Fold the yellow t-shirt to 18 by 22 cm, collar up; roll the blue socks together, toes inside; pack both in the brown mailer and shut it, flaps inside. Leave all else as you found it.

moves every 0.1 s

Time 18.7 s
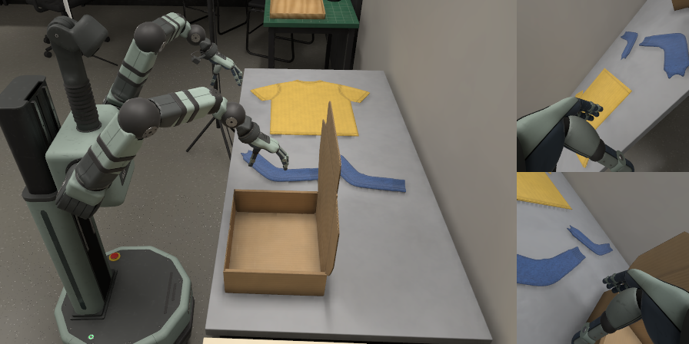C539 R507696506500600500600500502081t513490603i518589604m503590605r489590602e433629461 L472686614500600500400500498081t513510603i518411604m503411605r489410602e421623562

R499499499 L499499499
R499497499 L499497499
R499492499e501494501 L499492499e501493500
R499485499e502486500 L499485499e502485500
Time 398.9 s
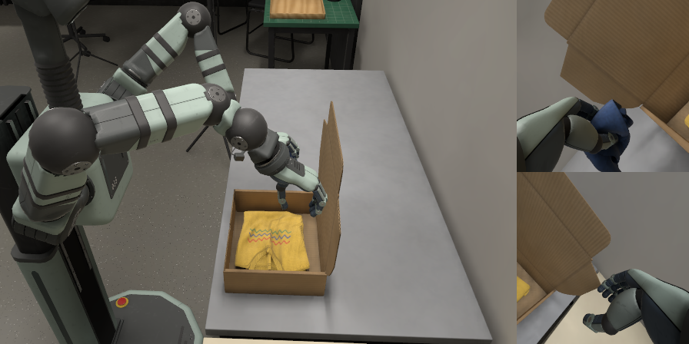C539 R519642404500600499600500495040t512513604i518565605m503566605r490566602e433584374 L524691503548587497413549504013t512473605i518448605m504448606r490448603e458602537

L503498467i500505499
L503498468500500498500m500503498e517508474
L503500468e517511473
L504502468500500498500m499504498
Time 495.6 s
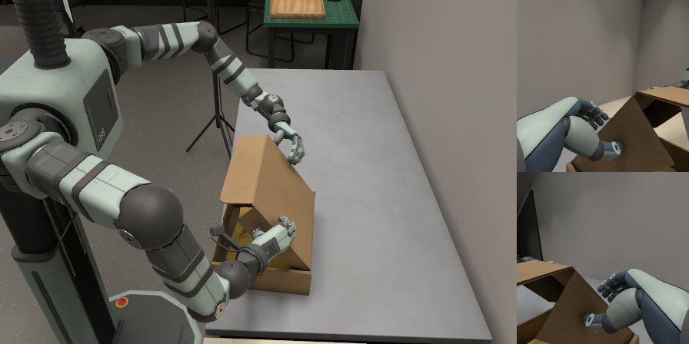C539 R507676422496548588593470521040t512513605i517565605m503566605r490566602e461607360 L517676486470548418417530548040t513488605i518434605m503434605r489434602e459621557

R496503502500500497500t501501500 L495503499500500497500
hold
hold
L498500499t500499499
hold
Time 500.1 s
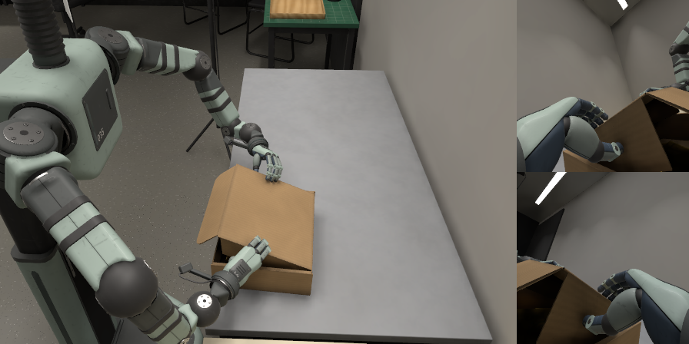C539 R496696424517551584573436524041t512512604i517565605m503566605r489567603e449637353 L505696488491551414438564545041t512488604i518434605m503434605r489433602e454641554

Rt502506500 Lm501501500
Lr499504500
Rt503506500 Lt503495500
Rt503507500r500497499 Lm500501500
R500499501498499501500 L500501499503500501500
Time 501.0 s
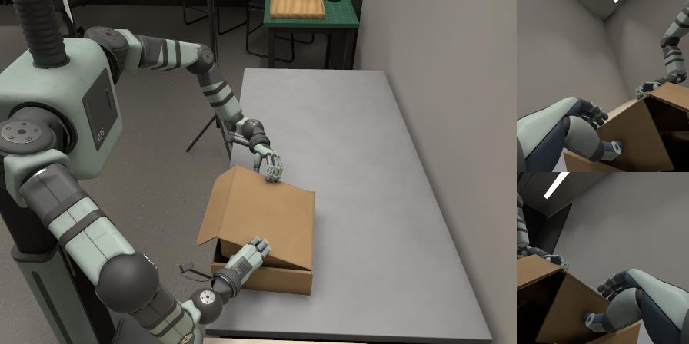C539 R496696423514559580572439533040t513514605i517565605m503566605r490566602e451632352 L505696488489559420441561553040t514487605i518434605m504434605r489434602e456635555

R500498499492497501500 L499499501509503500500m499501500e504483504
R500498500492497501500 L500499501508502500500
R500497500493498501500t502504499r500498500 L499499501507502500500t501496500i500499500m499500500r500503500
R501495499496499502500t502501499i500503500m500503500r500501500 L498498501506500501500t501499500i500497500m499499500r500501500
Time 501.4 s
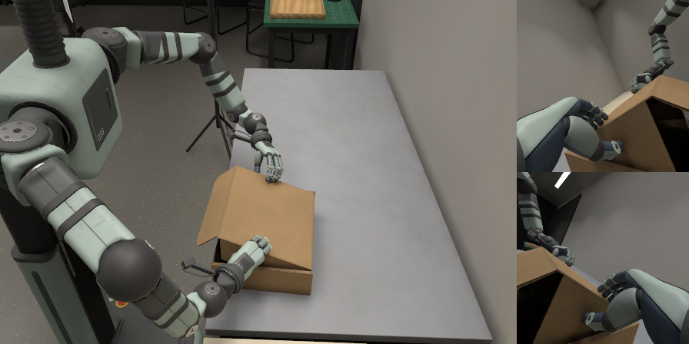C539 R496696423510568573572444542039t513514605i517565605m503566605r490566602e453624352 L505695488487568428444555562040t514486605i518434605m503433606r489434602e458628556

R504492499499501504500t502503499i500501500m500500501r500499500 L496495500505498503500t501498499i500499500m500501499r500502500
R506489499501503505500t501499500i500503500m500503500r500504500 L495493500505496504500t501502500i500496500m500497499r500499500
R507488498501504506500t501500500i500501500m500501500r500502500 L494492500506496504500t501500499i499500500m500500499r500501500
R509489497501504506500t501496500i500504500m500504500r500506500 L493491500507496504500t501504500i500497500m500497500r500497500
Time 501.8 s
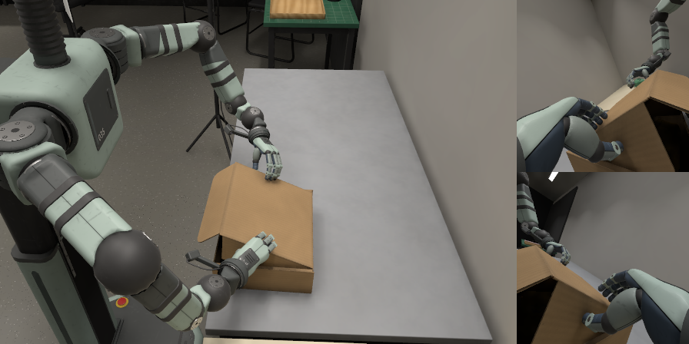C539 R498692422507569572577450540043t514513605i518568605m503568605r490568602e453619351 L504693489487573433439547563043t514487604i518431605m503431605r489433602e458619559

R511492497500504507500t500499500i500500501m500499500r500501500 L493489500507495504500t500503500i500500499m500500501r500499500
R514496496499503508500t499495500i500503500m500503500r500504500 L493488499507495504500t499506501i500496500m500496501r500495500
R516498496499503508500t498498500i500499500m500500499r500500501 L494488500507495504500t499502500i500499500m501500500r500498500
R520502496498502508500t499495500i500504500m500504500r500504500 L494488500508496504500t499504500i500496501m500497500r500495500
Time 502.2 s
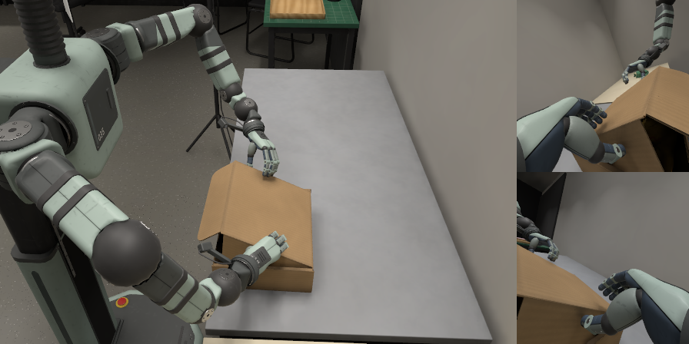C539 R504690420503570572584459536048t513510605i518570605m503570605r490571602e454615351 L501689489487579440431536563050t514492605i518429605m503429605r489429602e456609561

R523505495496502509500t499498500i500501500m500501500r500501500 L494488499509497505500t499506500i500494500m500494500r500493500
R526507495496502509500t500495500i500504500m500504500r500504500 L494488499509497505500t499508500i500493500m500492500r500492500
R526508495496502509500t500498500i500501500m500501500r500501500 L494487500509496505500t500501500i500500499m500499500r500499500
R523509496496502509500t500495500i500504500m500504500r500504500 L494487499509496505500t500502500i500499500m500499500r500499500
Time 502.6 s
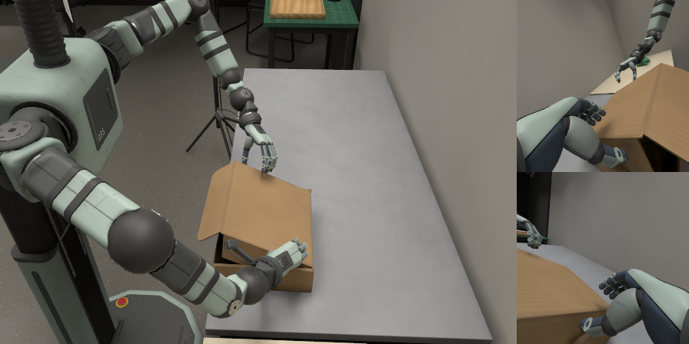C539 R514693418496573569589472536054t513506605i518573606m503573605r490573602e458614356 L499685489485585449426524563062t513498605i518423605m503423605r489422602e454598562

R519509496496502508500t500499500i500501500m500501500r500501500 L494486498509497505500t500502500i500498500m500498500r500499500
R516510497497502507500t500496500i500504500m500504500r500504500 L494486498509497505500t500507500i500493500m500494500r500494500
R515511497497501507500t500498500i500502500m500502500r500501500 L494486498509497506500t500507500i500493500m500493500r500493500
R513513497497500506500t500495500i500505500m500505500r500505500 L494487498509497506500
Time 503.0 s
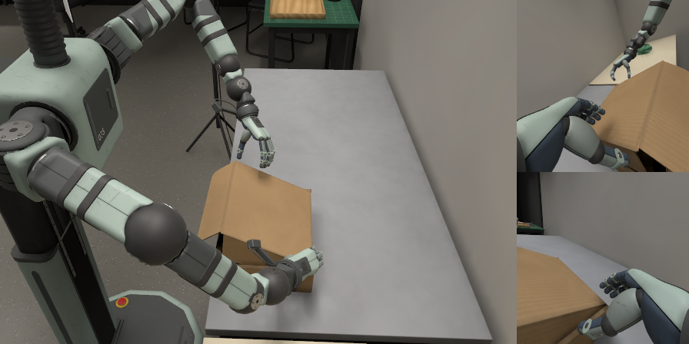C539 R524698416487575565593486534061t513503605i518576606m503576605r489577602e462617362 L496679489479590462421507561071t513503605i518418605m503419606r489419602e453588560

R510513499497501506500t500493500i500507500m500507500r500507500 L495488499509497505500t500501500i500499500m500498500r500498500
R506514499498501505500t500490499i500508500m500510500r500509500 L495489499509498505500t500502500i500499500m500498500r500498500
R502514499498500505500t500490499i500509499m500510500r500508500 L495490498508498505500
R498515500498500504500r500507500 L496492496507498503500
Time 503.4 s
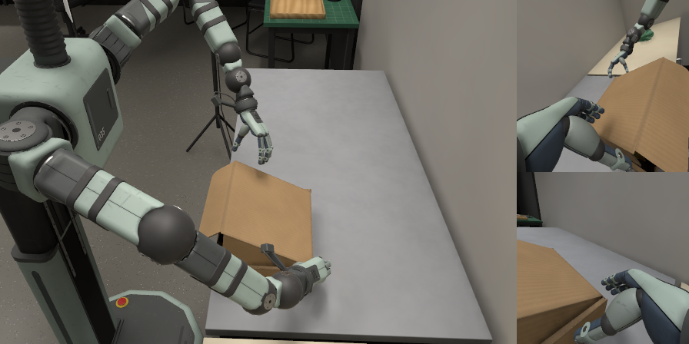C539 R527704416481576562594496534080t513493604i518586605m503586605r489586602e463622366 L494674489474593473418493557078t512506605i518416605m503416606r489415602e453579555

R497514501499500503500i500503499 L496493496507498502500
R495514501499500502500 L497494496506499502500
R494512501499500502500 L497495496505499502500
R495507500 L498497498503499501500
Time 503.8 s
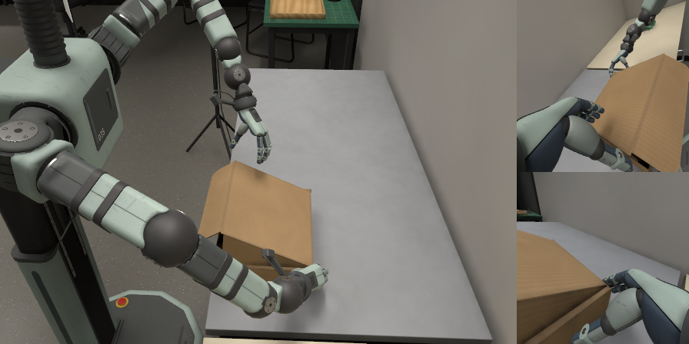C539 R525711416478576561594500534081t513489603i518588605m503589605r489590602e464627368 L493672488471594481417486554078t513506604i518415605m503416606r489415602e454573549

R497502500
hold
hold
R500499501 L495500494499500498500
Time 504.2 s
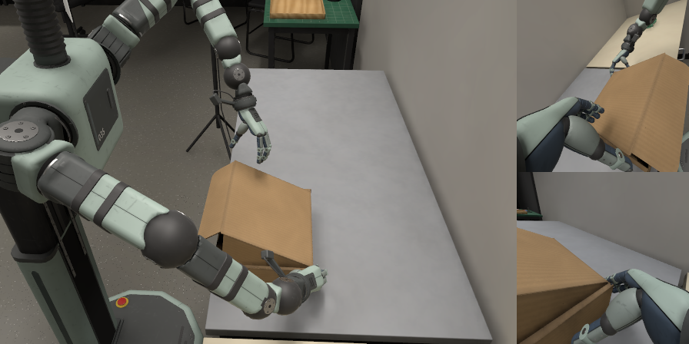C539 R525711416478576561594500534081t513489603i518589604m503589605r489590602e464627368 L493672488471594481417485554078t513506604i518415605m503416606r489415602e454573549

R501499502i500501500 L492500487497499497500
R501499502 L490500483496499496500
R501499502 L489501480495498494500
R500499502 L488502477494498493500
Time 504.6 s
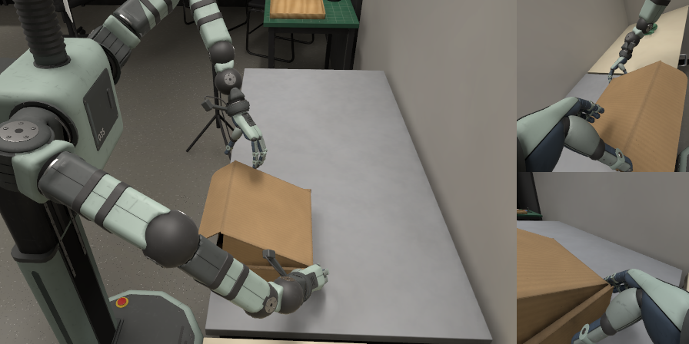C539 R526711417478576561594500534081t513489603i518589604m503589605r489590602e464628369 L490672481478594476415493553078t513506604i518415605m503416606r489415602e455575549

R499499502 L487503475494498493500
R499499502 L487503473493498493500
R499499502 L487504471493498493500
R498499502 L488505471493498492500
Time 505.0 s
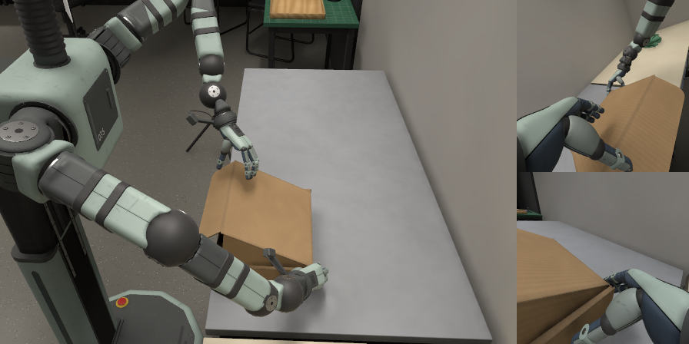C539 R526711418478576561594500534081t513489603i518590604m503589605r489590602e464628370 L485674470487594467414506551078t513506604i518416605m503416606r489415602e461581547

R497499502 L489505470493498492500
L489505470495499494500
R498499501 L490506470496499495500
L492506471497500495500
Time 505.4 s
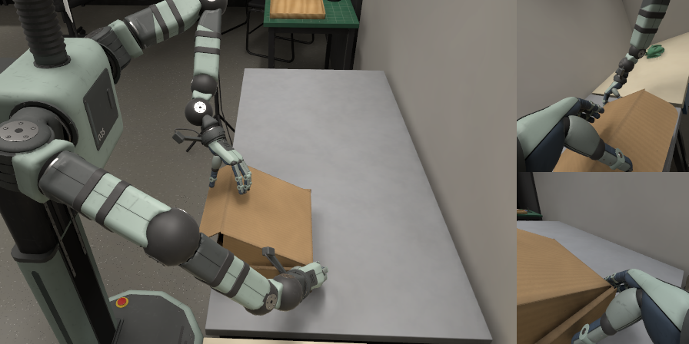C539 R526711418478576561594500534081t513489603i518590604m503589605r489590602e464627370 L481676455498591458414520548078t513506604i518416605m503416606r489415602e469591539

L493506473498500495500
L494506475498500496500
L495506478498500497500
L496505482498500497500
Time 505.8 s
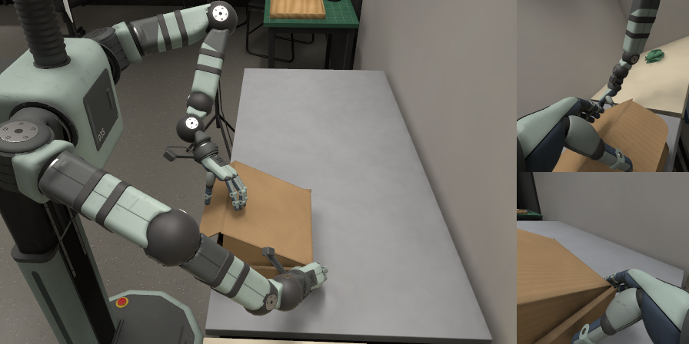C539 R526711418478576561594500534081t513489603i518590604m503589605r489590602e464627370 L479679444503589455416526547078t513506604i518416605m503416606r489415602e475599529

L497504486499500497500
L498502493
L498501498
hold
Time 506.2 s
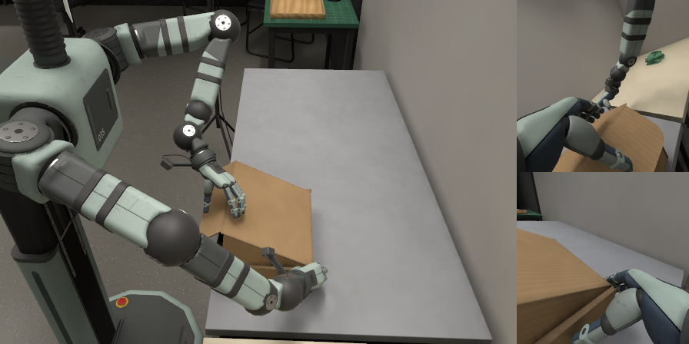C539 R526711418478576561594500534081t513489603i518590604m503589605r489590602e464627370 L478680439505589455416529547078t513506604i518416605m503416606r489415602e477603525

hold
L499499501
hold
hold
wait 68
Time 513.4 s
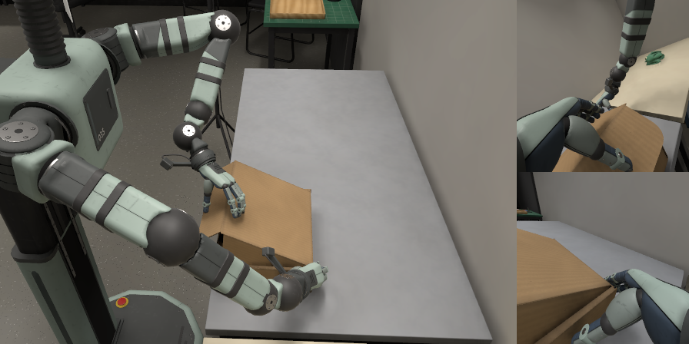C539 R525711418478576561594500534081t513489603i518590604m503589605r489590602e464627370 L478680439505589455416529547078t513506604i518416605m503416606r489415602e477602525

L499501501499500500500
L500502501499500499500
L501503502499500499500
L500504502499500498500
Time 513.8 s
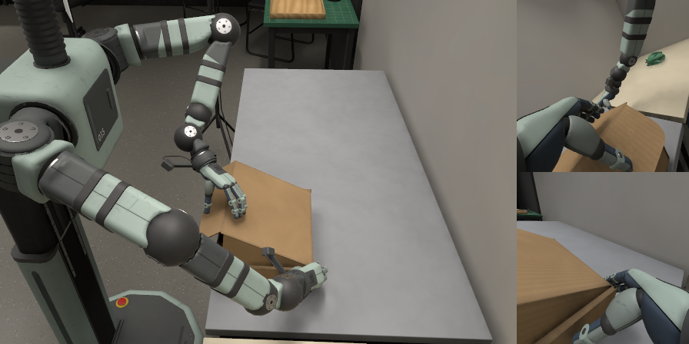C539 R526711418478576561594500534081t513489603i518590604m503589605r489590602e464627370 L479681440506588454417530547078t513506604i518416605m503416606r489415602e477605526

L500505501499500498500
L500505501498500498500
L500505500498500498500
L501505500498500497500
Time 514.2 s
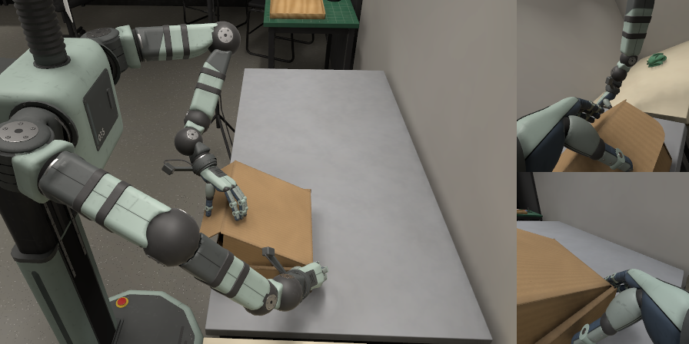C539 R525711418478576561594500534081t513489603i518590604m503589605r489590602e464627370 L479684440509587451418534546078t513507604i518416605m503416606r489415602e477610527

L502505501498500497500
L503504501499500497500t500499500
L504503501
L504503500499500499500
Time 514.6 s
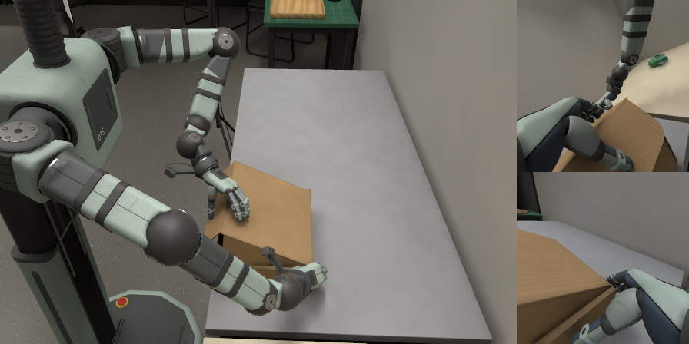C539 R525711418478576561594500534081t513489603i518590604m503589605r489590602e464627370 L481685440511586450419537545079t514507604i518416605m503416606r489415602e476614527

L505502500t498498500
L505501500
Ri500499500 L505501500
L505501500501500500500t497497501
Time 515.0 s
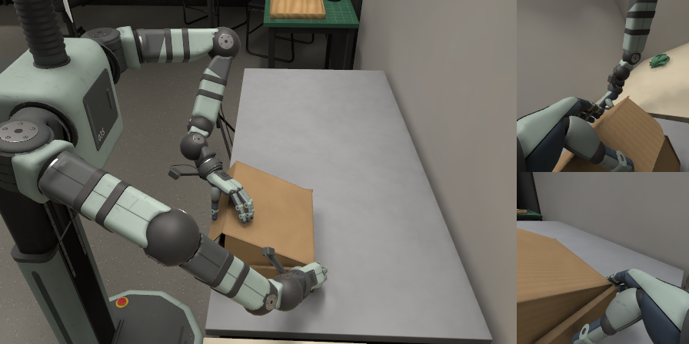C539 R526711418478576561594500534081t513489603i518590604m503589605r489590602e464628370 L483686439512586450419537545080t514508604i518416605m503416606r489415602e476614527

L505501500t497496501
L505501500500500501500
Ri500498501 L505501500500500501500t497494501
L505501500501500501500
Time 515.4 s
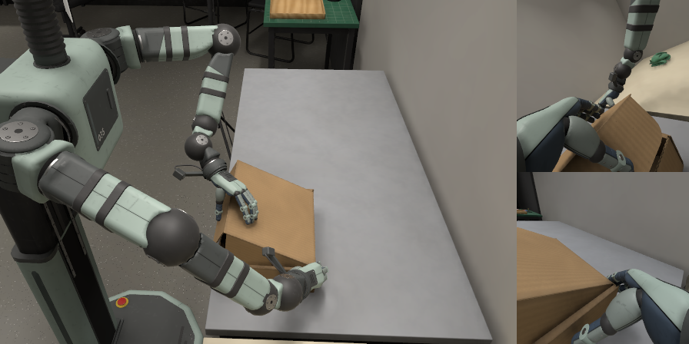C539 R526711418478576561594500534081t513489603i517591603m503589605r489590602e464628370 L486687439510587451418535545080t513508604i518416605m503416606r489415602e477612527

L505501500e501498502
Ri501496501 L505501500t497494501e501499501
L504501500500500501500e501497499
Ri501496501 L504501500t497494502e500497498
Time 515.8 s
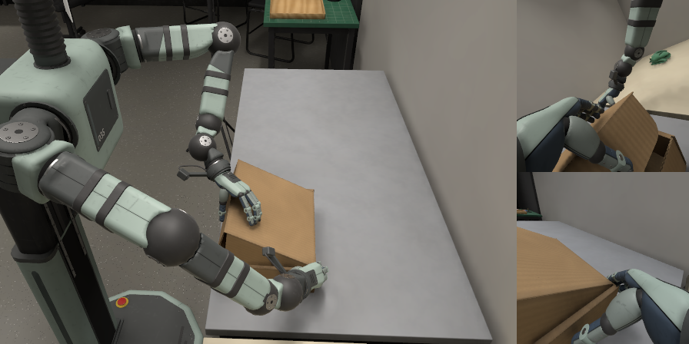C539 R526711418478576561594500534081t513489603i517590603m503589605r489590602e464627370 L488687439508587451418533546079t513507604i518416605m503416606r489415602e477610527

Ri501496501 L503501500t497494502e500499498
Lt498493502
Ri501494502 L500500500
Ri501492502
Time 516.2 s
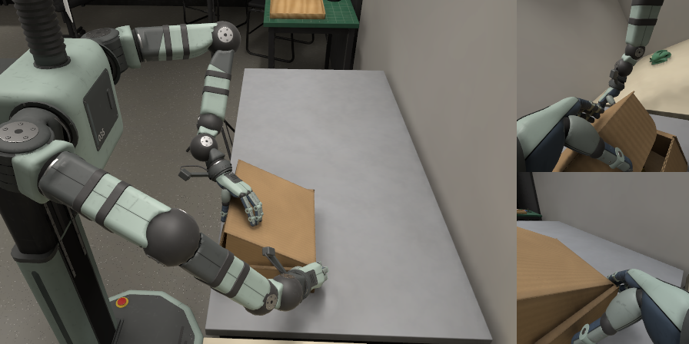C539 R526711418478576561594500534081t513489603i517590603m503589605r489590602e464627370 L489688439508587452418533546078t512507604i518416605m503416606r489415602e477610526

Ri501490503
Ri501489503
Ri501488503 Lt498494501
Ri501487503
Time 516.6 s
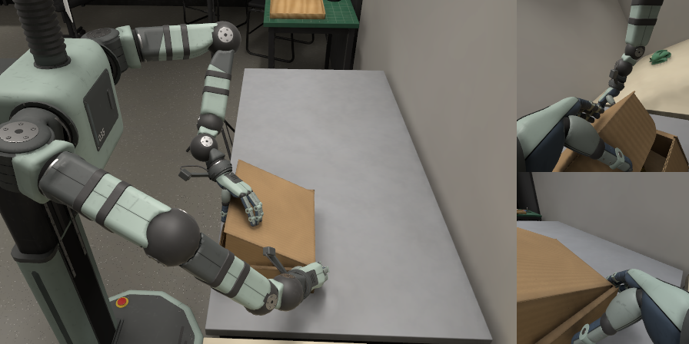C539 R526711418478576561594500533081t513489603i517586604m503589605r489590602e464627370 L489688439508587452418533546078t512506604i518416605m503416606r489415602e477610526

Lt498493501
hold
Ri502490502
hold
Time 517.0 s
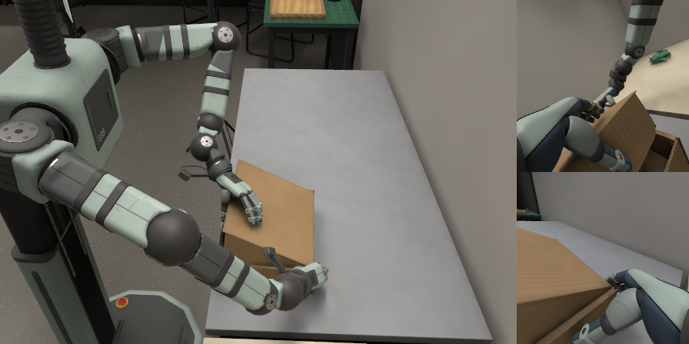C539 R526711418478576561594500533081t513489603i517584605m503589605r489590602e464627370 L489688439508587452418533546078t512506604i518416605m503416606r489415602e477610526

hold
Lt499493501
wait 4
Lt500493502
hold
hold
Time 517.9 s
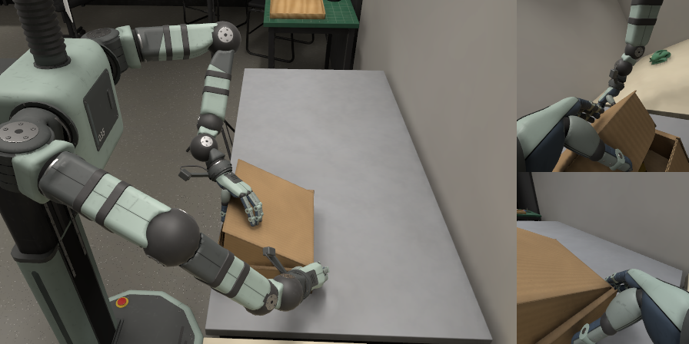C539 R526711418478576561594500533081t513489603i518583606m503589605r489590602e464627370 L489688439508587452418533546078t513506605i518416605m503416606r489415602e477610526

Ri501492502
hold
Lt499494501
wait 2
Ri500492501
hold
Lt499494501
Ri501493501
Lt499495501
Ri501492502
hold
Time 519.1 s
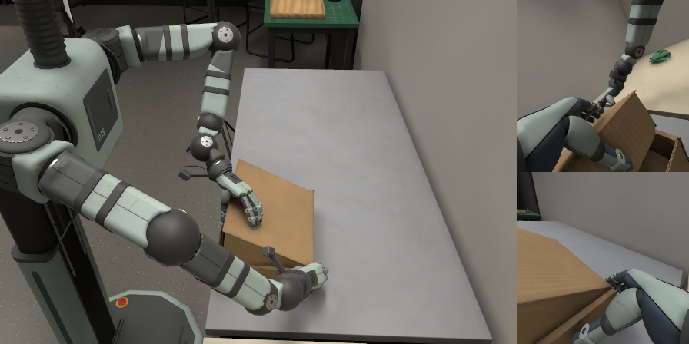C539 R526711418478576561594500533081t513489603i517583606m503589605r489590602e464627370 L489688439508587452418533546078t513506604i518416605m503416606r489415602e477610526

hold
Lt498494501
Ri501492501
hold
Ri501493501
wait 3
Ri501492501
hold
Ri501492502
hold
hold
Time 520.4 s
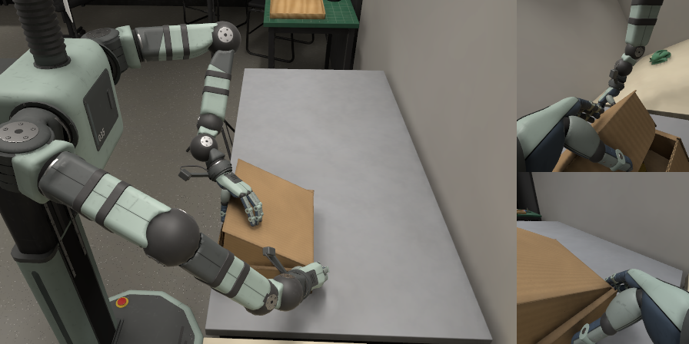C539 R526711418478576561594500533081t513489603i517583606m503589605r489590602e464627370 L489688439508587452418533546078t513506604i518416605m503416606r489415602e477610526

hold
hold
Ri502493501 Lt498494501
hold
Ri501494501
Ri501494501
hold
hold
Lt497494501
hold
Ri501493501
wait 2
Ri500492502
hold
Lt498494501
hold
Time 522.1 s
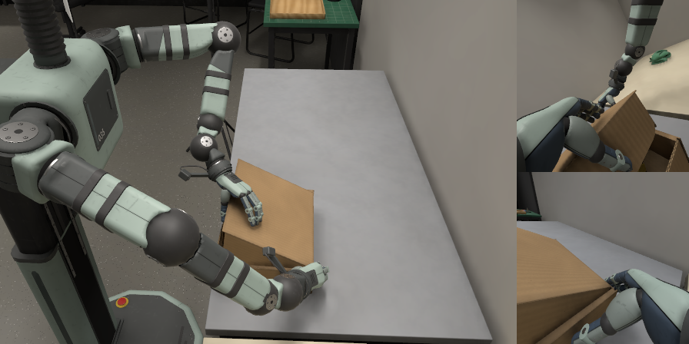C539 R526711418478576561594500533081t513489603i517582606m503589605r489590602e464627370 L489688439508587452418533546078t512506604i518416605m503416606r489415602e477610526

Ri501492501
Ri501493501
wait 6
Lt498495501
hold
Ri501492501
hold
hold
hold
Ri501492502
hold
hold
Ri501492501 Lt499495501
Ri501493501
hold
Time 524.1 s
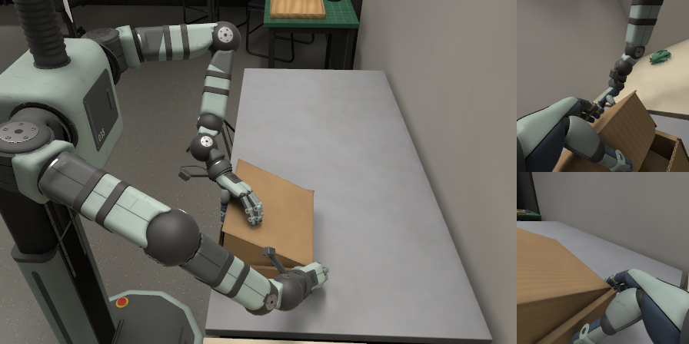C539 R526711418478576561594500533081t513489603i517582606m503589605r489590602e464627370 L489688439508587452418533546078t512507604i518416605m503416606r489415602e477610526

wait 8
L500501500500500499500
L499502500t498495501
L498504500500500498500
L498505501500500497500
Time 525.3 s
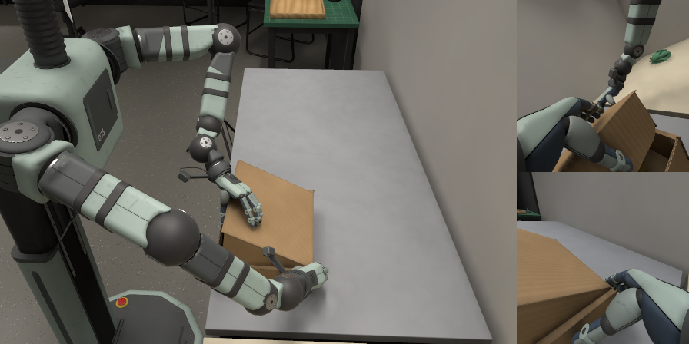C539 R526711418478576561594500533081t513489603i517582606m503589605r489590602e464627370 L488689439510587452418535546079t513507604i518416605m503416606r489415602e477611526

L498506501500500497500
L498507501500500497500
L498507501
L498506501499500498500
